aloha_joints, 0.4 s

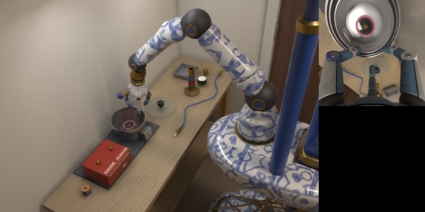R joints -9 37 -4 99 2 36 56, 581 44 120, 15 -1 -99, 60 -79 10, 62, tips 0 -37 146, 33 20 146, -35 22 146. Torso joints 565. Base. Camera -145 919 1066, 44 -63 -64, -86 -51 -9
[-0.153, 0.643, -0.077, 1.719, 0.042, 0.628, 0.977, 0.43, 0.000, -0.037, 0.146, 0.033, 0.020, 0.146, -0.035, 0.022, 0.146, 0.565, 0.000, 0.000, 0.000]

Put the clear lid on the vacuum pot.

[0.048, 0.469, -0.055, 2.195, 0.211, -0.061, 1.181, 0.42, 0.000, -0.038, 0.146, 0.033, 0.019, 0.146, -0.032, 0.019, 0.147, 0.565, 0.000, 0.000, 0.000]
